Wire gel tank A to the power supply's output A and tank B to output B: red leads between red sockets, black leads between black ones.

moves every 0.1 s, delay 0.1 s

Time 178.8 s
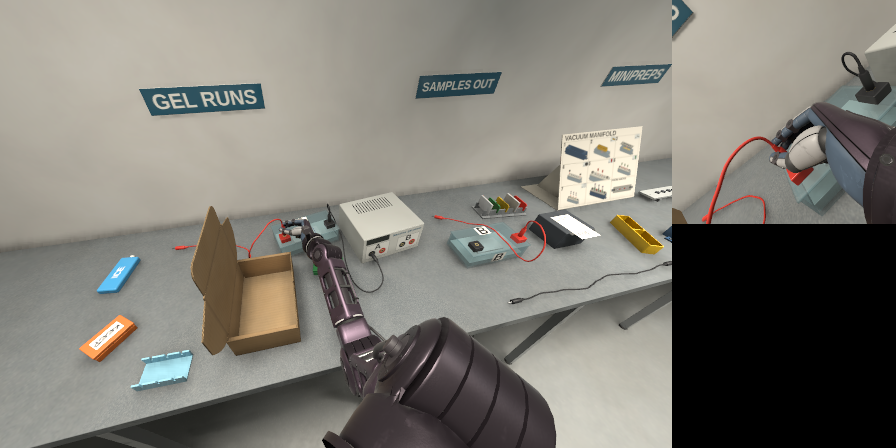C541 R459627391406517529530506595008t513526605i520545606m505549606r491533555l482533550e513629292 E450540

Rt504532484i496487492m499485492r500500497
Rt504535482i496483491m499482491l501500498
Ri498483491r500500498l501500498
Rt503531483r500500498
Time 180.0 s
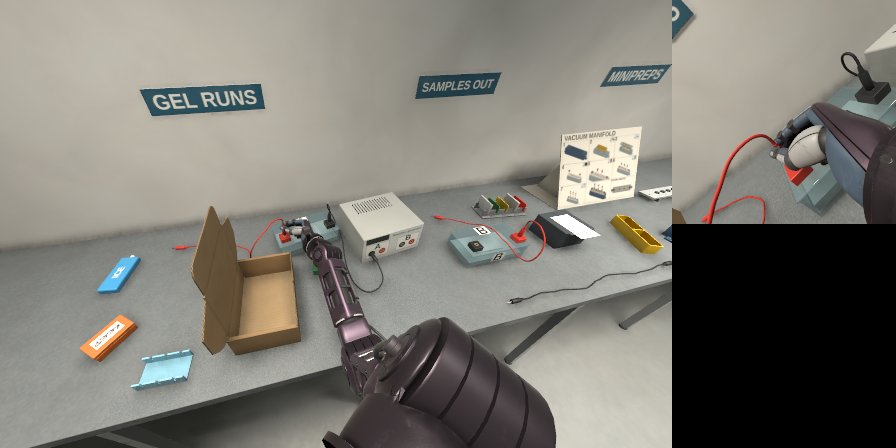C541 R459627391406516529530506595002t516532604i519544605m506548605r492534549l482534544e513629293 E450540

R498508499
R498509499
R498510499
R498511499
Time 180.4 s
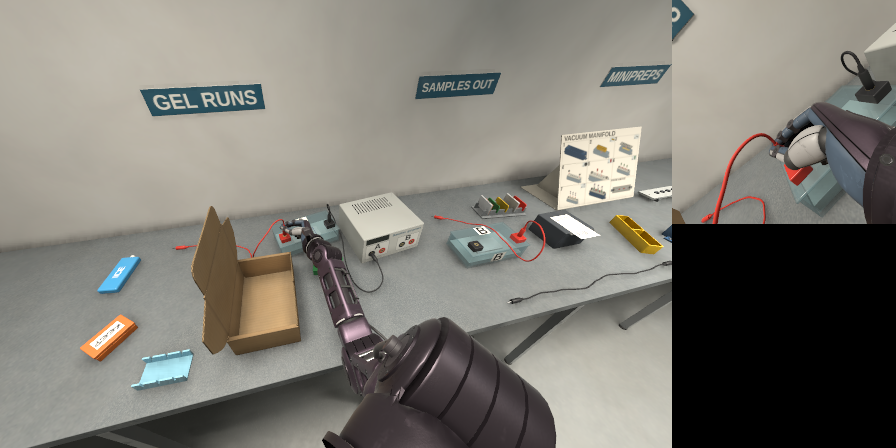C541 R459628392406516529530505595000t518532604i519543605m506548605r492535547l482535543e514629293 E450540

R498512499498499499500
R498513498
R498513498
R499513498
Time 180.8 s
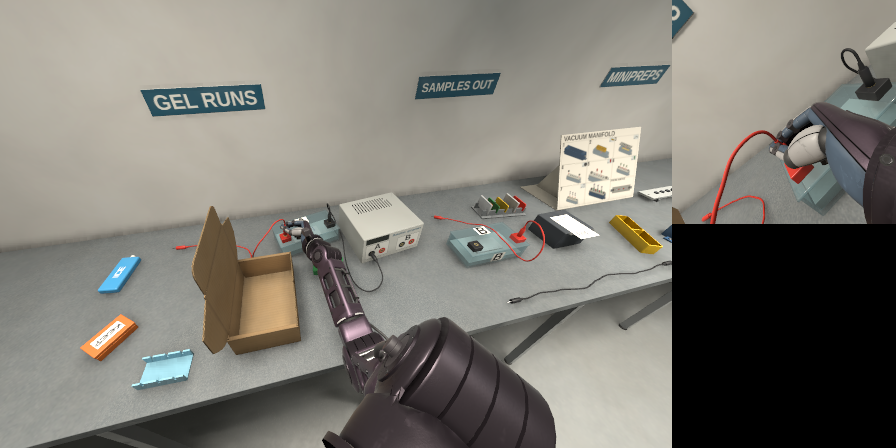C541 R458628392406516529530505595000t520536602i519542604m506547605r492535547l482535543e514628294 E450540

R502512499t498524486r500501500
R502510498i497483492
hold
R500509498l500500499
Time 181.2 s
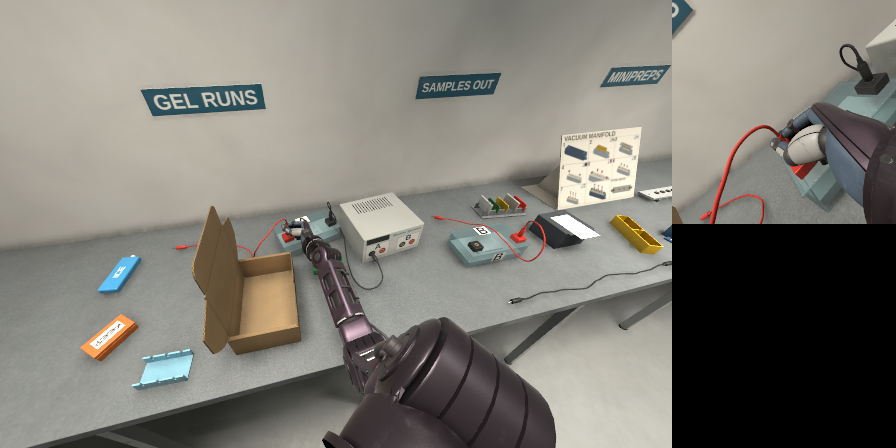C541 R458629392406516529530505595000t522541600i519545605m505543604r492536547l482535543e514628294 E450540

Ri496481490
R500508499i496480490m499489494
Rm499491495
R501505498i495479490m499493497
